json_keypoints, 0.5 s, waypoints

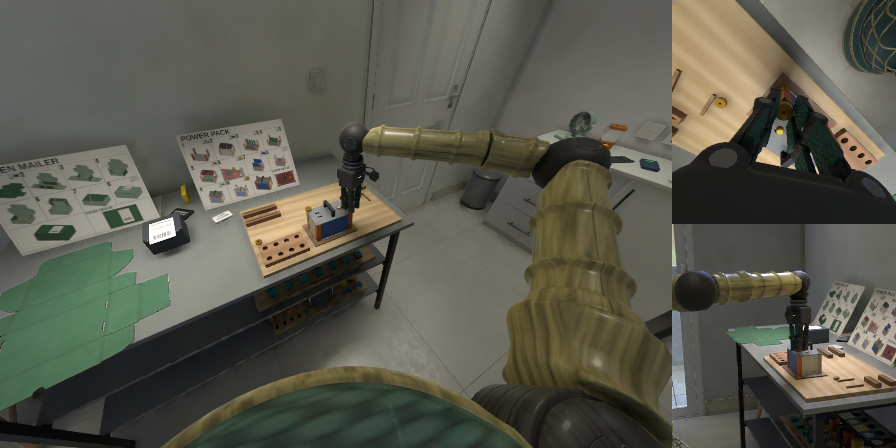R 723 -250 138, 0 0 -100, -62 79 0, 19. Camera 130 -24 618, 71 -21 -67, -28 -96 0
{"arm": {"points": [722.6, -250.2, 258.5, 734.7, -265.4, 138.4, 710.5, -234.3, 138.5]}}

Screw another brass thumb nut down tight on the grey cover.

{"arm": {"points": [722.1, -249.4, 250.7, 728.2, -257.0, 130.7, 715.9, -241.3, 130.7]}}
